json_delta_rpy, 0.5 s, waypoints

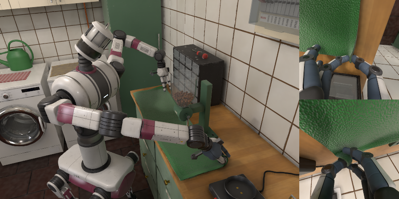R 826 12 913, 41 52 -75, -62 76 19, 0, tips 0 -4 145, 23 -6 143, 0 13 149, -23 -6 143. L 269 592 906, 13 -3 -99, -68 72 -11, 1, tips 0 13 144, 23 -77 145, 0 -6 143, -23 -78 145. Camera 920 -774 1640, -43 76 -49, 88 47 -6

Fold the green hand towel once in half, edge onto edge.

{"right": {"position": {"x": 0.1, "y": 0.2, "z": -2.2}, "rotation": {"roll": 0.0, "pitch": 0.0, "yaw": 0.1}, "thumb": {"thumb_x": 0.0, "thumb_y": 14.1, "thumb_z": -7.7}, "index": {"index_x": 0.0, "index_y": 0.1, "index_z": 0.2}, "middle": {"middle_x": 0.0, "middle_y": -15.3, "middle_z": -5.5}, "ring": {"ring_x": 0.0, "ring_y": 0.3, "ring_z": 0.5}}, "left": {"position": {"x": 1.3, "y": -1.4, "z": 1.2}, "rotation": {"roll": -4.1, "pitch": -3.2, "yaw": 0.1}, "grip": 0.00, "thumb": {"thumb_x": 0.0, "thumb_y": -10.7, "thumb_z": -4.5}, "index": {"index_x": 0.0, "index_y": -0.1, "index_z": -0.1}, "middle": {"middle_x": 0.0, "middle_y": 12.9, "middle_z": -6.0}, "ring": {"ring_x": 0.0, "ring_y": 0.1, "ring_z": 0.1}}}
